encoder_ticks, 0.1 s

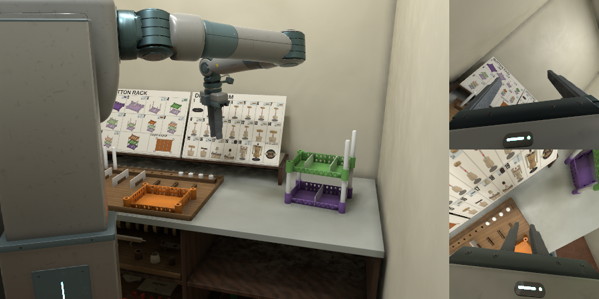R joints 68 78 -83 116 -105 80 -70, 471 -488 230, 2 -7 -100, -94 -33 0, 30. L joints -8 21 -24 121 -17 9 92, 525 67 347, 75 -56 37, -57 -25 78, 128. Torso joints 831. Base. Camera -1023 -166 624, 93 -22 -28, -23 -97 0
2819,2930,1100,3364,855,2958,1254,30,1953,2285,1777,3429,1850,2149,3092,128,831,0,0,2048

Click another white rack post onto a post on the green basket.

2835,2828,1092,3334,834,2981,1255,30,1953,2285,1777,3429,1850,2149,3092,128,831,0,0,2048
